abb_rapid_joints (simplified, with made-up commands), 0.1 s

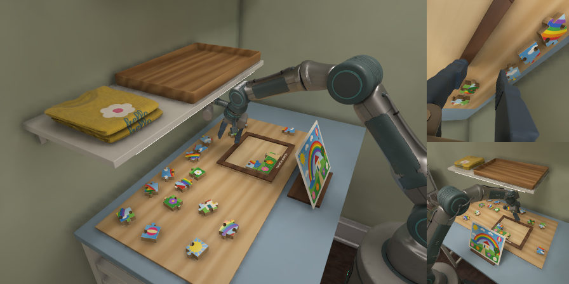R joints -1 39 79 -7 35 60, 782 0 74, 46 -6 -89, 73 60 34, 57. Torso joints 18. Base. Camera 80 747 694, 60 -59 -54, -71 -71 -1
MoveAbsJ [-1.4,38.8,78.9,-7.1,35.2,60.5], v10, fine, tool0;
g_MoveTo 57.3;
Set_torso [17.9];
Set_base [0.0,0.0,0.0];

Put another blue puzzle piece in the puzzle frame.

MoveAbsJ [-3.0,43.9,71.8,-9.1,34.3,41.4], v300, fine, tool0;
Set_base [0.0,-0.1,0.0];
